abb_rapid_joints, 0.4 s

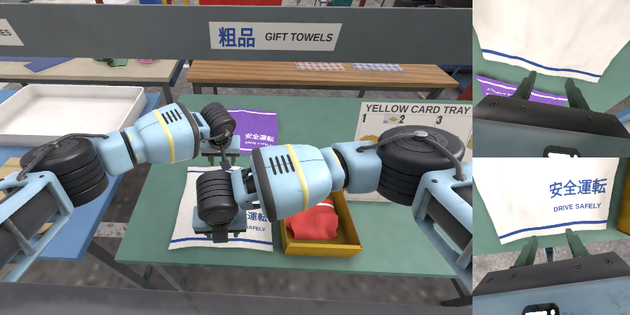R joints 96 5 -104 103 70 -78 97, 357 49 868, 10 1 -99, 9 -100 0, 56. L joints 88 13 -85 66 -118 76 57, 598 71 861, 21 1 -98, -3 100 0, 58. Torso joints 477. Base. Camera 143 4 1395, 66 3 -75, 5 -100 0
T_ROB_R: MoveAbsJ [95.9,5.0,-104.3,102.7,69.8,-78.5,96.6], vmax, fine, tool0;
T_ROB_R: g_MoveTo 56.0;
T_ROB_L: MoveAbsJ [87.8,12.6,-85.1,65.6,-117.5,76.3,56.8], vmax, fine, tool0;
T_ROB_L: g_MoveTo 57.8;
Set_torso [476.7];
Set_base [0.0,0.0,0.0];

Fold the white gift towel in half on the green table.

T_ROB_R: MoveAbsJ [90.6,1.9,-106.7,96.3,65.3,-76.4,99.7], vmax, fine, tool0;
T_ROB_L: MoveAbsJ [84.9,10.2,-86.5,60.2,-120.0,71.4,55.3], vmax, fine, tool0;
Set_base [-0.2,0.0,0.0];
